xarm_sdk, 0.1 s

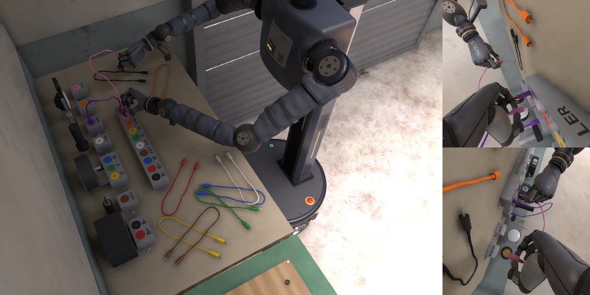R 588 -422 104, 83 -44 -36, 50 86 10, 1, tips 20 34 106, 19 56 108, 7 45 63, -10 44 56, -22 42 51. L 652 -206 88, 90 -24 -36, 25 97 -3, 1, tips 18 -34 106, 19 -56 108, 6 -45 63, -10 -43 56, -22 -41 51. Base. Camera 736 825 1214, -25 -51 -82, -90 44 0
right.set_servo_cartesian([587.5, -422.3, 104.0, 164.2, 68.3, 135.1])
right.set_gripper_position(13)
right.move_thumb(19.7, 34.2, 106.5)
right.move_index(18.5, 56.1, 107.8)
right.move_middle(6.6, 45.1, 62.8)
right.move_ring(-9.8, 43.6, 55.6)
right.move_little(-22.1, 42.1, 50.8)
left.set_servo_cartesian([652.1, -205.7, 87.7, -175.5, 68.8, 169.9])
left.set_gripper_position(10)
left.move_thumb(17.7, -34.3, 106.0)
left.move_index(18.6, -56.2, 107.6)
left.move_middle(6.3, -44.6, 62.6)
left.move_ring(-10.1, -43.2, 55.7)
left.move_little(-21.8, -41.4, 51.1)
base.move(0.0, 0.0, 0.0)

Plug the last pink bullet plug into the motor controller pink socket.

right.set_servo_cartesian([587.4, -422.3, 104.1, 164.2, 68.3, 135.0])
right.set_gripper_position(0)
right.move_thumb(20.6, 43.1, 102.5)
right.move_index(19.6, 48.7, 103.7)
right.move_middle(6.6, 45.1, 62.9)
right.move_ring(-9.9, 43.7, 55.4)
right.move_little(-21.7, 42.1, 51.0)
left.set_servo_cartesian([651.3, -205.5, 75.5, -172.9, 68.5, 172.3])
left.set_gripper_position(5)
left.move_thumb(18.8, -41.0, 102.3)
left.move_index(20.4, -47.4, 102.1)
left.move_middle(6.3, -44.6, 62.5)
left.move_ring(-10.3, -43.5, 55.5)
left.move_little(-21.0, -40.5, 51.9)
